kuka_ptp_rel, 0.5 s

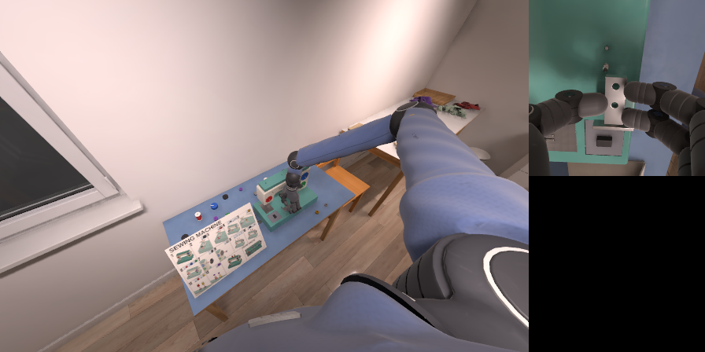R joints 84 50 -124 99 -52 -9 -58, 667 -382 850, -1 2 -100, -96 -27 1, 14, tips 0 -21 160, 15 16 160, -15 16 161. Torso joints 927. Base. Head -20 45. Camera 134 -37 1745, 66 -24 -71, -34 -94 0

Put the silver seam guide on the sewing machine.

PTP_REL {A1 -0.40, A2 0.99, A3 0.20, A4 -1.22, A5 1.64, A6 0.70, A7 -2.23}
GRIP(0.4)
